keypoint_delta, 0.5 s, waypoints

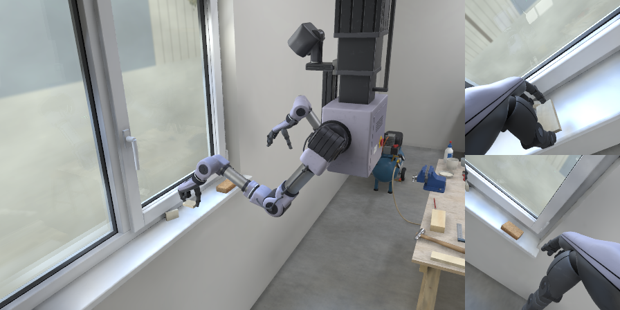R 206 654 1825, 0 100 0, -86 0 51, 96, tips 15 -12 123, 26 105 124, 5 106 125, -16 106 122, -40 102 103. L -226 791 1513, -4 100 2, 91 4 -42, 36, tips 14 -12 125, 24 -80 126, 5 -45 63, -12 -43 56, -28 -40 51. Base. Camera 875, -2 36 93, 100 5 0

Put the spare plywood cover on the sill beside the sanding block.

R500500501 L500500501487500506514501493t502479497i499521496m500500500r500500500l500500500 B499353501
